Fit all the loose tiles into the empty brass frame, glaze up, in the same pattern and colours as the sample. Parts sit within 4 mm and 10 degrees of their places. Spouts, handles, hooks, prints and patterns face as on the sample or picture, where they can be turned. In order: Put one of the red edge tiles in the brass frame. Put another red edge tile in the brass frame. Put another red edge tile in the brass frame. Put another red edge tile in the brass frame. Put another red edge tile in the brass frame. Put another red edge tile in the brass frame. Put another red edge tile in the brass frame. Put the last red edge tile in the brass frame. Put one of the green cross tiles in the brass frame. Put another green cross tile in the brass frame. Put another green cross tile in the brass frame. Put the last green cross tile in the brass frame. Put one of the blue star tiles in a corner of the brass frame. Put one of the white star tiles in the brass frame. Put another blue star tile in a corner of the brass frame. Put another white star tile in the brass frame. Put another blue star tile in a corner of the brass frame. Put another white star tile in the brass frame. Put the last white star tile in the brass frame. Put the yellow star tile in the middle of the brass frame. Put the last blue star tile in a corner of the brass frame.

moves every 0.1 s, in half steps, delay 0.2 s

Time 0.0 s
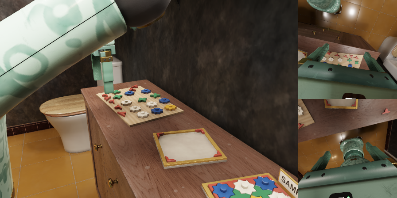C521 R472548392501600499539499408110e497496325 L417542477501600500461500592110e345483466

hold
B500501495
B501504484
B502508468
R500500500 L500500500 B502512453
B503516441
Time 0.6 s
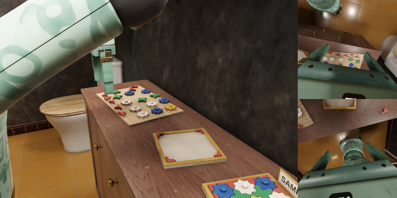C521 R473548390501600499536499407110e496496323 L420542476501600500463500593110e347483467

B504518433
B504518429
B504518430
B504517434
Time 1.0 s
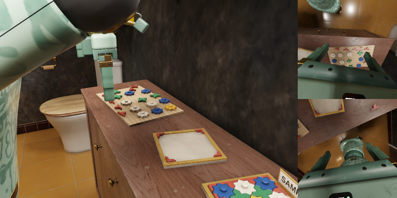C521 R478548378500600499516499401110e486496306 L444542473501600500483500599110e371483479

B503515441
B502512453
B502508467
B501504483
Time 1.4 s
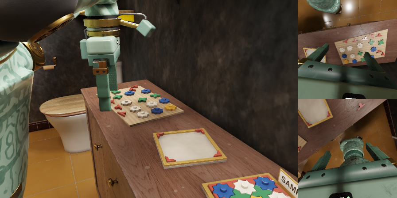C521 R480548367500600499500499400110e478496297 L462542467501600500499500600110e389483484

hold
hold
hold
hold
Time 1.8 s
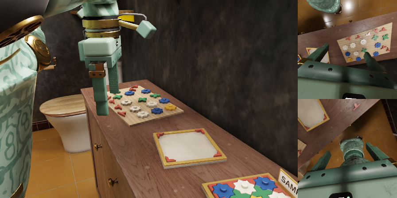C521 R480548364500600499496499400110e473496293 L466542464501600500504500600110e396483485

L499504503500500500460
L497512506500498500460
L492530518500496500460
L490548531500494500460
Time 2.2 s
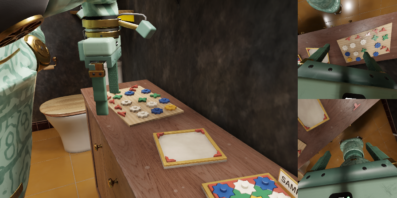C521 R480548364500600499496499400110e473496293 L466543465501600500503500600074e396484486

L487558542500494500460
L483560547500494500487
L483562550502494499500
L484562551503494501500
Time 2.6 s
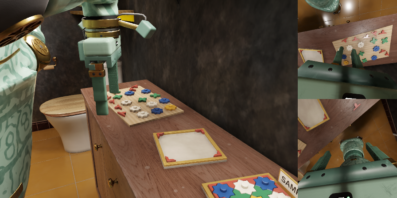C521 R480548364500600499496499400110e473496293 L464553472501600499499501600022e394489489

L484562551501494502500
L484564551500492500500e486536515
L484562551502492499500
L483562550502494499500
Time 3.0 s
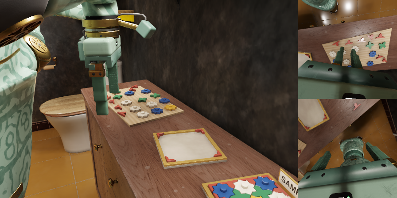C521 R480548364500600499496499400110e473496293 L461569484500600499494501600022e390499494

L483562550501494502500
L484560551501494502500
L485558546502494499500
L486554540502494499500e499524510
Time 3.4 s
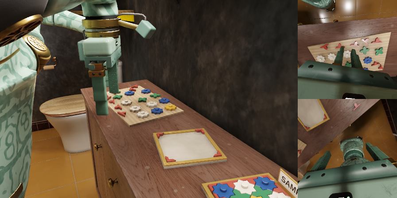C521 R480548364500600499496499400110e473496293 L458582495500600499489500599022e389504496

L490544531502494499500
L493532520500496500500
L496520509501498502500
L498508504
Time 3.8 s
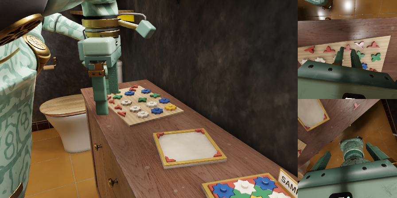C521 R480548364500600499496499400110e473496293 L456592502500600500485500599022e389508498

L498502501
hold
hold
hold
hold
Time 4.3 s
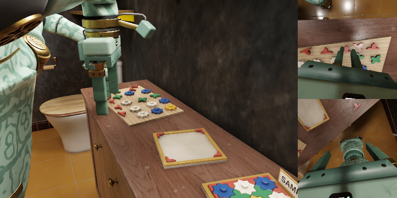C521 R480548364500600499496499400110e473496293 L455593502500600500485500599022e389508498

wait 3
L497498499
hold
hold
L500498500
L500500500
L502510499500498500500
L503518498
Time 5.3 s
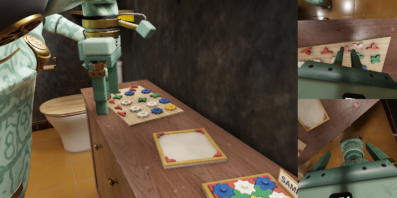C521 R480548364500600499496499400110e473496293 L455593502500600500485500599022e389508498

L503522498
L502522499
L500522500
L498520501
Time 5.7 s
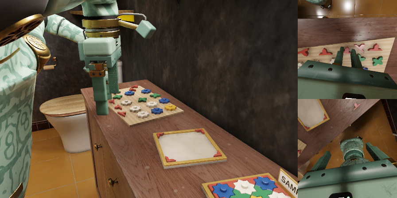C521 R480548364500600499496499400110e473496293 L456597502500600500484500599022e391509499

L497516499
L499512498
hold
L500500500
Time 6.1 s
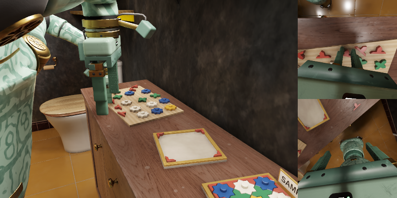C521 R480548364500600499496499400110e473496293 L456602502500600500484500599022e393511500

hold
hold
L500498500500500500477
hold
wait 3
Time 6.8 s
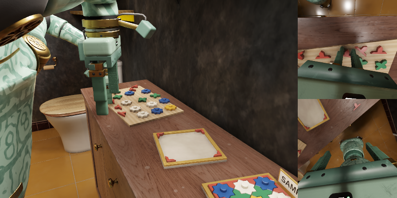C521 R480548364500600499496499400110e473496293 L456602502500600500484500599022e393511500

hold
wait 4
L497492499
L499482498
L502468496e488496495
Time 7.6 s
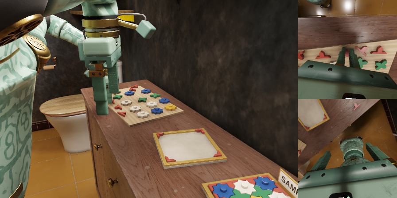C521 R480548364500600499496499400110e473496293 L456602502500600500484500599013e393511500

L508460490
L525466471
L543480451
L563492433
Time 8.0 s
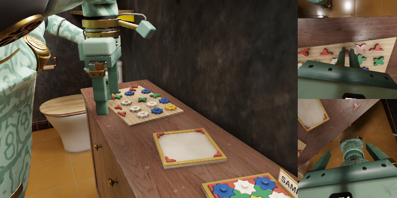C521 R480548364500600499496499400110e473496293 L457595500500600500484500599013e392510499

L573498423
L576500416
L578500415
L578500415
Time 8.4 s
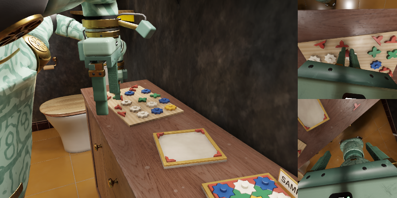C521 R480548364500600499496499400110e473496293 L471593486499600500484500599013e407517504

L578500415
L577500413e606624480
L578500415502502499500e612600465
L578498415e612576451
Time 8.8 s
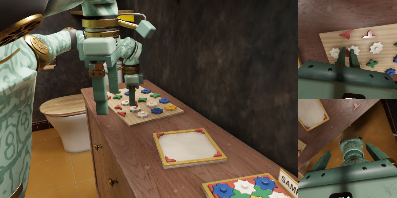C521 R480548364500600499496499400110e473496293 L487593468499600499484500599013e428542503

L577500413
L575500414
L575500414
L576500416
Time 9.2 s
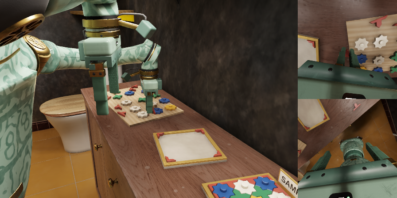C521 R480548364500600499496499400110e473496293 L504593450499600500485500599013e451554491

L576500416
L574500417
L574500417e568510410
L574504417e562512404
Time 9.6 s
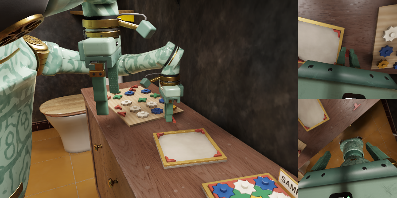C521 R480548364500600499496499400110e473496293 L520593431499600500485500599013e469556475

L574508420
L567512428
L557512439
L539510459
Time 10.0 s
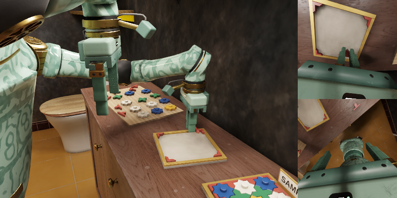C521 R480548364500600499496499400110e473496293 L536594414498600500485500599013e481557453

L524510474
L510510489
hold
L498504501
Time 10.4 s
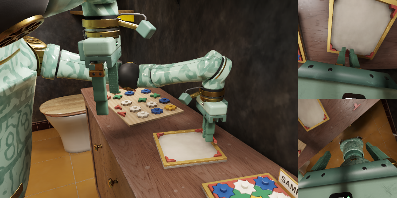C521 R480548364500600499496499400110e473496293 L543596406499600500485500599013e484556444

hold
hold
hold
hold
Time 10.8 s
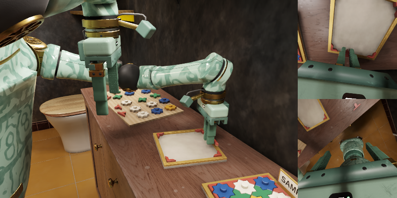C521 R480548364500600499496499400110e473496293 L544597405499600500485500599013e484557444

L500500500
L499504498
L499510498
L497514499
L498516501
L498514501
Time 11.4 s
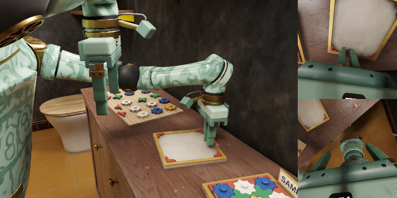C521 R480548364500600499496499400110e473496293 L544599405499600500485500599013e484558443

L499512498
L499508498
hold
L498500501
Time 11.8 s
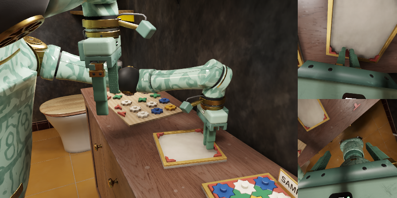C521 R480548364500600499496499400110e473496293 L544602405499600500485500599013e483560443

hold
hold
L498500501502500499510
L498500501502500499509
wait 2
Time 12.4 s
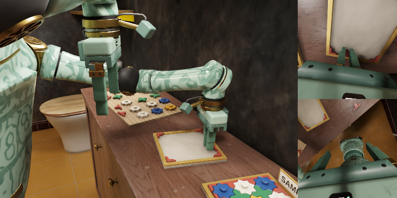C521 R480548364500600499496499400110e473496293 L544602405499600500485500599018e483560443

L500494500
L500486500
L498472497
L496458493
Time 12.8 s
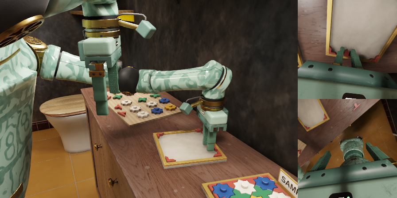C521 R480548364500600499496499400110e473496293 L544602405500600500485500599022e483560443

L491456480500496500500
L481468460500492500500
L472484436500492500500e505496476
L462494415498490501500e505502465
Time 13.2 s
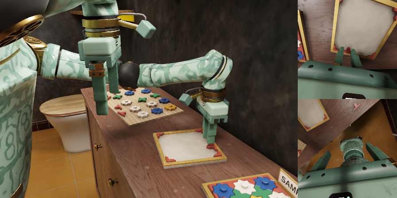C521 R480548364500600499496499400110e473496293 L542593401500600500482500598022e485555443

L455498403500490500500e505500458
L453498400500490500500e507498452
L455498399500490500500
L456500401497490499500
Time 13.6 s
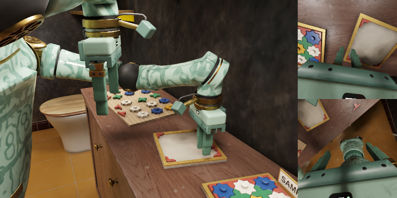C521 R480548364500600499496499400110e473496293 L534593384500600500476500597022e486555437

L456502401497490499500
L453506400500490500500
L458506404500490500500e493500428
L460508412499490498500e488504433
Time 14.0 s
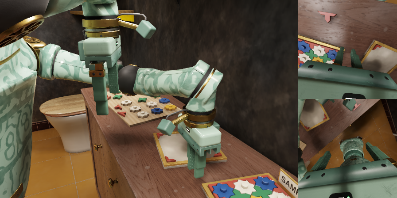C521 R480548364500600499496499400110e473496293 L524594360499600500467500595022e487553421

L468510429497490499500
L475510450497492499500
L485508470500494500500
L494504485
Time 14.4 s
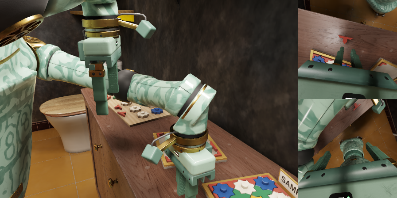C521 R480548364500600499496499400110e473496293 L517595346500600500461500592022e485553410

hold
L498500501
hold
hold
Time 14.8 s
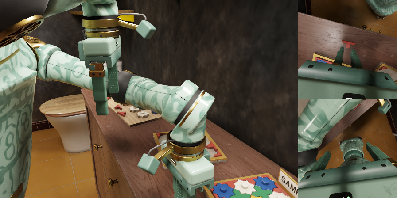C521 R480548364500600499496499400110e473496293 L516596343500600500460500592022e484554407

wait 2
L500508500
L500518500
L498528501500502500500
L498530501
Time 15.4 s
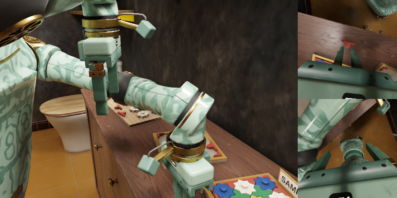C521 R480548364500600499496499400110e473496293 L516599343499600500460500592022e484555407

L500524500
L499516498
hold
hold
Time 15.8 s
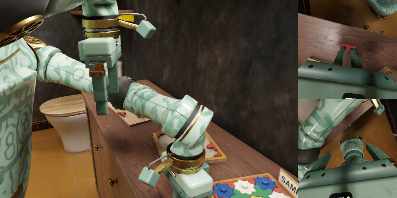C521 R480548364500600499496499400110e473496293 L516604343499600500460500592022e483558407

hold
L498500501499500498478
hold
hold
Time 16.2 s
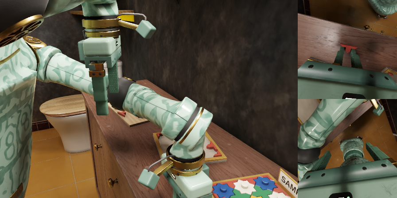C521 R480548364500600499496499400110e473496293 L516604343500600500460500592013e483558407

L500500500
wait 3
L498488501
L498476501
L500458504
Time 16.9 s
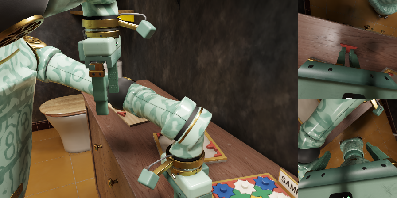C521 R480548364500600499496499400110e473496293 L516604343500600499460501592013e483558407

L499448514501502502500
L497456539501506502500
L496474565500510500500e513502566
L497490590498512501500e509514590
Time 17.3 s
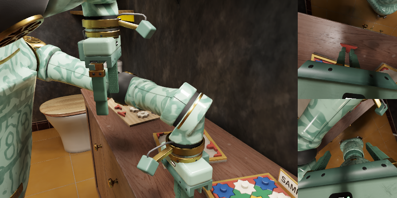C521 R480548364500600499496499400110e473496293 L516595345500600499462501592013e485553411

L496498609501512502500e503514605
L495500614501512502500e496510609
L493502615501512502500e488510607
L496504616501512502500e479512603
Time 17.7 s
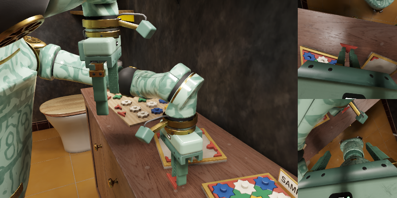C521 R480548364500600499496499400110e474496293 L515593365501600499470501595013e486556433

L495510614501512502500e472514595
L495514603501512502500e469516583
L496516588501512502500e469518569
L497518562503510501500
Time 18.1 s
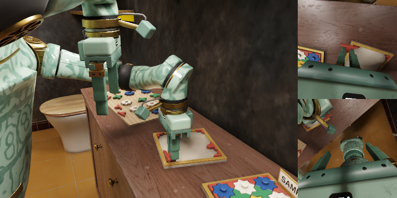C521 R480548364500600499496499400110e473496293 L515595389500600499478501598013e481559453

L497514539502506499500
L499510519
L500506507
L498504501
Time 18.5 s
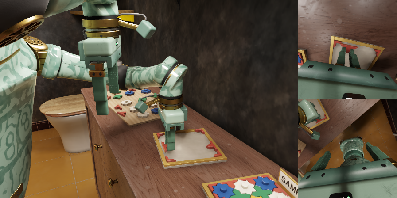C521 R480548364500600499496499400110e473496293 L514598400501600499484501599013e476562460

hold
hold
hold
hold
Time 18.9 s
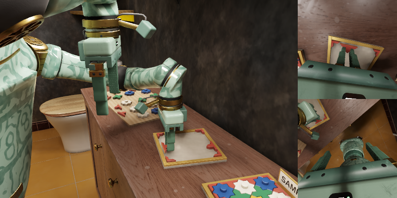C521 R480548364500600499496499400110e473496293 L514599401501600499484501599013e476562460

L500500500
L500502500500502500500
L498506501
L498510501
L498512501
L500510500
L500508500
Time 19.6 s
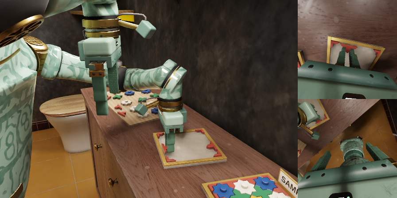C521 R480548364500600499496499400110e473496293 L514601401501600499485501599013e476564460

hold
hold
L497500499
hold
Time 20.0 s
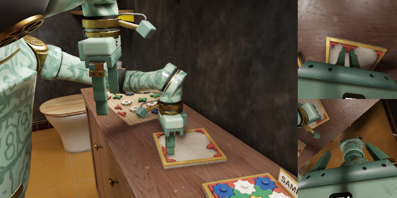C521 R480548364500600499496499400110e473496293 L514602401500600499485501599013e475565460

hold
L500498500500500500510
L500498500500500500509
hold
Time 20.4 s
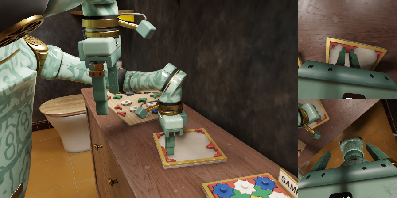C521 R480548364500600499496499400110e473496293 L514602401501600499485501599013e475565460

hold
hold
L498490501
L498480501
L498464504500498500500
